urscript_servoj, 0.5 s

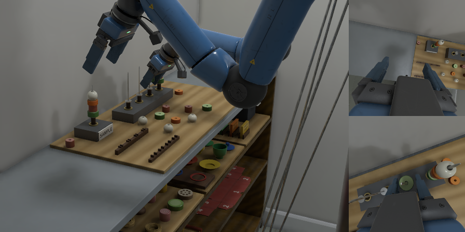R joints 21 7 87 0 -59 1, 573 -408 95, 54 -21 -81, -37 -93 0, 46. L joints -12 13 122 0 -105 0, 550 117 308, 49 -10 -87, -21 -98 0, 94. Torso joints 802. Base. Camera 108 1289 651, 20 -91 -36, -97 -22 2
servoj([0.3693, 0.1192, 1.5258, -0.0064, -1.0256, 0.0150]) # right
rq_move(131) # right
servoj([-0.2070, 0.2279, 2.1343, -0.0022, -1.8378, -0.0040]) # left
rq_move(0) # left
set_torso([0.802])
set_base([0.000, 0.000, 0.0000])

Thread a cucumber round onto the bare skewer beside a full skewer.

servoj([0.3689, 0.1182, 1.5738, -0.0065, -1.0730, 0.0151]) # right
rq_move(183) # right
servoj([-0.2067, 0.2271, 2.1348, -0.0019, -1.8374, -0.0041]) # left
set_base([0.000, 0.000, 0.0001])
